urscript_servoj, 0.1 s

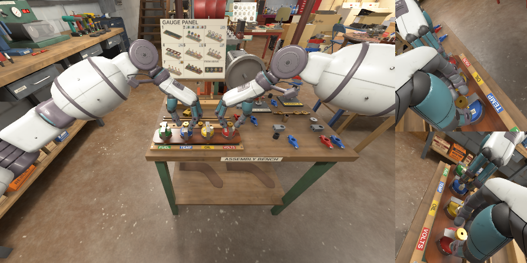R joints 124 56 -85 111 105 -58 -29, 686 -127 100, 4 1 -100, 19 98 2, 26, tips 21 35 153, 33 81 154, 9 82 154. L joints 103 39 -57 102 101 -82 -37, 689 48 98, -4 -2 -100, 12 99 -2, 26, tips 22 -35 153, 34 -81 154, 9 -81 154. Torso joints 276. Base. Head 0 43. Camera 262 0 450, 73 0 -68, 0 -100 0
servoj([2.1692, 0.9805, -1.4880, 1.9449, 1.8391, -1.0122, -0.5030]) # right
rq_move(199) # right
set_thumb([0.021, 0.035, 0.153]) # right
set_index([0.033, 0.081, 0.154]) # right
set_middle([0.009, 0.082, 0.154]) # right
servoj([1.8046, 0.6743, -0.9923, 1.7802, 1.7673, -1.4355, -0.6521]) # left
rq_move(199) # left
set_thumb([0.022, -0.035, 0.153]) # left
set_index([0.034, -0.081, 0.154]) # left
set_middle([0.009, -0.081, 0.154]) # left
set_torso([0.276])
set_base([0.000, 0.000, 0.0000])
set_head([0.0014, 0.7502])

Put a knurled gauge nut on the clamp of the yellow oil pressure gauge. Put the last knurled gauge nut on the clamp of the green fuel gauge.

servoj([2.1785, 0.9738, -1.4797, 1.9395, 1.8458, -1.0245, -0.4969]) # right
set_index([0.033, 0.082, 0.154]) # right
set_middle([0.009, 0.081, 0.154]) # right
servoj([1.8170, 0.6744, -0.9847, 1.7804, 1.7731, -1.4438, -0.6368]) # left
rq_move(198) # left
set_thumb([0.021, -0.034, 0.153]) # left
set_middle([0.009, -0.082, 0.154]) # left
